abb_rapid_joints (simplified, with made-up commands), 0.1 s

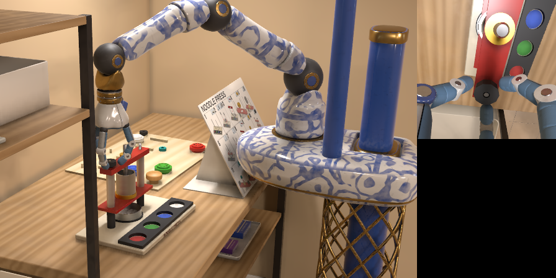R joints -38 51 24 65 -21 67 -95, 436 458 198, 2 1 -100, -92 39 -1, 38, tips 0 -27 146, 23 13 146, -23 14 146. Torso joints 593. Base. Camera -262 1713 725, 32 -90 -31, -94 -34 3
MoveAbsJ [-38.0,51.0,24.5,65.1,-20.9,67.0,-95.0], v10, fine, tool0;
g_MoveTo 37.9;
Set_thumb [0.0,-27.3,146.5];
Set_index [23.0,13.2,146.2];
Set_middle [-23.4,13.6,146.1];
Set_torso [592.9];
Set_base [0.0,0.0,0.0];

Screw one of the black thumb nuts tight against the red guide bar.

MoveAbsJ [-35.0,52.2,30.2,64.9,-25.3,68.0,-119.3], v300, fine, tool0;
g_MoveTo 38.1;
Set_thumb [0.0,-26.6,146.5];
Set_index [23.0,13.1,146.2];
Set_middle [-22.7,13.6,146.0];
Set_base [-0.1,0.1,0.0];
